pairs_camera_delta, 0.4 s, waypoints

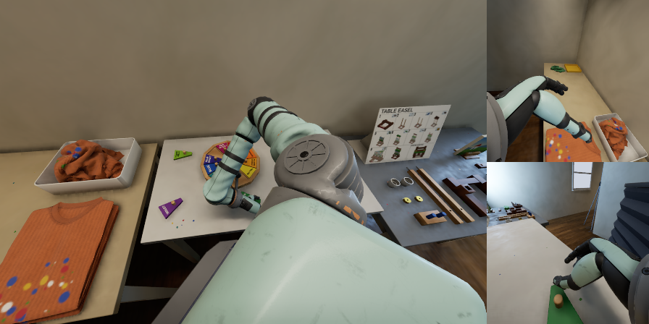R 72 157 630, 51 7 86, 66 60 -45, 20, tips 13 17 105, 12 62 105, 6 37 62. L -506 41 37, -20 -23 95, 97 -21 15, 81, tips 13 10 103, 18 -89 104, 3 -89 105. Base. Head -54 50. Camera 633, 4 -62 -78

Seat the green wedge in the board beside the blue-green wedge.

R: position x=-43 y=-10 z=+9 rotation rx=+0.1 ry=-4.1 rz=-5.4 grip=-1 thumb thumb_x=+0 thumb_y=+0 thumb_z=+0 index index_x=+0 index_y=+1 index_z=+0 middle middle_x=+0 middle_y=+0 middle_z=+0 | L: position x=-2 y=+1 z=+0 | base forward=+0 left=+0 turn_left=+0.0 | head pan=+0.1 tilt=+0.0
